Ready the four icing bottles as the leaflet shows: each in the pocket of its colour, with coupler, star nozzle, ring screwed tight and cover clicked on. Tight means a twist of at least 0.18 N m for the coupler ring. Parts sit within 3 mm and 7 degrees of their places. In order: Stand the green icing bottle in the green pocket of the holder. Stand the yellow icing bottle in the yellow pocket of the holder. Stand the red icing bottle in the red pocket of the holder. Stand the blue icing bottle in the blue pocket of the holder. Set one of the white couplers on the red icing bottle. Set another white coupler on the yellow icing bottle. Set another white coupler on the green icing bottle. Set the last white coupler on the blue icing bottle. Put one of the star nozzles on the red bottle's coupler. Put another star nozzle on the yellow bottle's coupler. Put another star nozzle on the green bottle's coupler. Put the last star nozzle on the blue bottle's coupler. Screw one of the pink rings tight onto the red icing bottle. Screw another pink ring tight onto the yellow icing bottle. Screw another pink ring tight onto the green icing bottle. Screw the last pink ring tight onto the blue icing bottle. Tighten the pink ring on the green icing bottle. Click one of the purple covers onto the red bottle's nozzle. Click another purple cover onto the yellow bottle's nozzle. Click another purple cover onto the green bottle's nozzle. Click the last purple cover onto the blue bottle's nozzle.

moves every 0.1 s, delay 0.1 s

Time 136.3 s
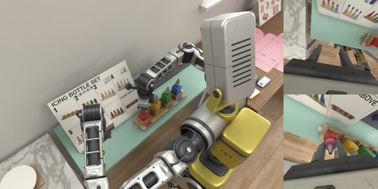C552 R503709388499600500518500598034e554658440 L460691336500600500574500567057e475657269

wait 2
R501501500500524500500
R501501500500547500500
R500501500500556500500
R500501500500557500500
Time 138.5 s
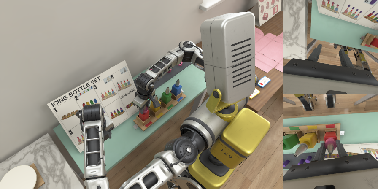C552 R503709388500600500430500428034e554655439 L460691336500600500574500567057e475657269

R500501500500550500500
R501501500500544500500
R501501500500535500500
R501501501500526500500
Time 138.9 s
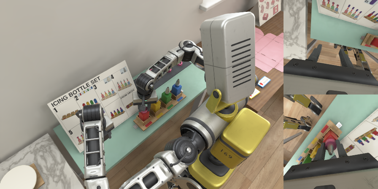C552 R503709388500600500400500494034e554654439 L460691336500600500574500567057e475657269

R501500501500518500500
R501500501500513499500
R501500501500508499500
R501500500500504500500
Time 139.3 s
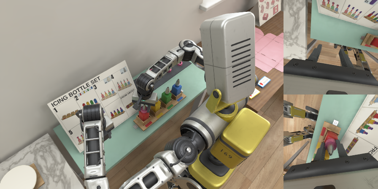C552 R503709388499600500403500523034e555654439 L460691336500600500574500567057e475657269

R501500500500502500500
hold
hold
R501500500500501500513
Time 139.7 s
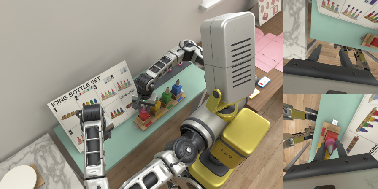C552 R503709388499600500404500526034e555654440 L460691336500600500574500567057e475657269

hold
hold
hold
R499495500
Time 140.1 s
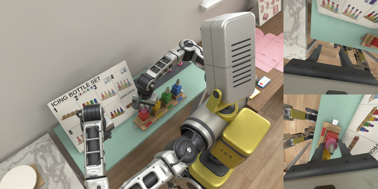C552 R504709388499600500404500527047e555654440 L460691336500600500574500567057e475657269

R500487500
R500477502
R501467506
R502470516500488500500
